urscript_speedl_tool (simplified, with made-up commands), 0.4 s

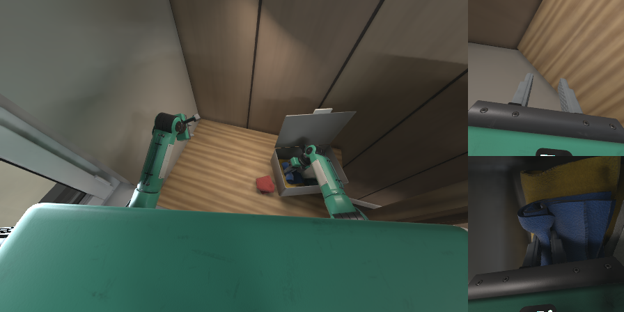R 323 850 419, -42 91 -4, 90 42 9, 15. L -220 596 523, 11 81 57, 19 54 -82, 42. Base. Head 3 58. Camera 1702, 0 85 53, 100 0 0

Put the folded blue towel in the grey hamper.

right: speedl(in_tool([0.002, -0.018, 0.009, 0.03, 0.01, 0.00]), a=5)
right: rq_move(182)
left: speedl(in_tool([0.000, 0.000, 0.000, 0.00, 0.00, 0.00]), a=5)
left: rq_move(158)
set_base([0.000, 0.000, 0.000])
set_head([0.00, 0.00])
